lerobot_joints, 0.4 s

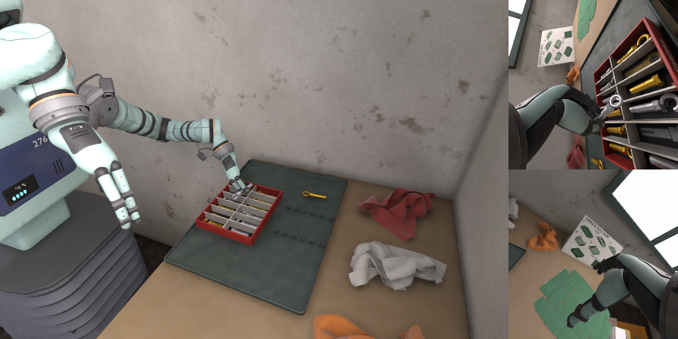R joints 140 57 -97 115 -118 109 -107, 436 -98 1183, 0 0 -100, 89 -45 0, 81, tips 13 -10 103, 18 89 104, 3 90 105. L joints 2 52 4 125 76 -75 -20, 438 339 887, 41 27 -87, -53 85 1, 6, tips 12 -28 104, 19 -48 105, 5 -47 105. Torso joints 242. Camera 734 -326 1439, -30 77 -56, 94 34 -4
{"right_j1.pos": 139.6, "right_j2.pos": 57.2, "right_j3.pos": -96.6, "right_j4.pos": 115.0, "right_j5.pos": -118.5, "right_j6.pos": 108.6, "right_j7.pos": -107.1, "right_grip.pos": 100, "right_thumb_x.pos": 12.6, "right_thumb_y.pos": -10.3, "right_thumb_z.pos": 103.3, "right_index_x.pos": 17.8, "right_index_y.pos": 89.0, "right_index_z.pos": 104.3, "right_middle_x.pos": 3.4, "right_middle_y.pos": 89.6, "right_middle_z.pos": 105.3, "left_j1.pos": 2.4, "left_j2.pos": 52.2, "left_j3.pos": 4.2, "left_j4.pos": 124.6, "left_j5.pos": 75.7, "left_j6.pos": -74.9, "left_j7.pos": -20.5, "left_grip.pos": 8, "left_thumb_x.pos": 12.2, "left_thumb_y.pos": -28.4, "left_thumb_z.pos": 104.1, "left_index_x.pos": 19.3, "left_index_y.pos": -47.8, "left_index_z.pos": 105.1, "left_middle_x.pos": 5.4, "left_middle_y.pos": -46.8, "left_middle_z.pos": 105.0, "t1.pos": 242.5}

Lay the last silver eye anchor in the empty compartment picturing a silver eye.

{"right_j1.pos": 139.5, "right_j2.pos": 57.1, "right_j3.pos": -96.6, "right_j4.pos": 115.0, "right_j5.pos": -118.5, "right_j6.pos": 108.5, "right_j7.pos": -107.1, "right_grip.pos": 100, "right_thumb_x.pos": 12.6, "right_thumb_y.pos": -10.3, "right_thumb_z.pos": 103.3, "right_index_x.pos": 17.8, "right_index_y.pos": 89.0, "right_index_z.pos": 104.3, "right_middle_x.pos": 3.4, "right_middle_y.pos": 89.6, "right_middle_z.pos": 105.3, "left_j1.pos": -4.4, "left_j2.pos": 55.4, "left_j3.pos": 10.2, "left_j4.pos": 121.2, "left_j5.pos": 94.3, "left_j6.pos": -69.5, "left_j7.pos": -50.8, "left_grip.pos": 0, "left_thumb_x.pos": 13.6, "left_thumb_y.pos": -46.1, "left_thumb_z.pos": 97.2, "left_index_x.pos": 17.9, "left_index_y.pos": -39.2, "left_index_z.pos": 101.9, "left_middle_x.pos": 4.6, "left_middle_y.pos": -38.0, "left_middle_z.pos": 100.6, "t1.pos": 243.0}
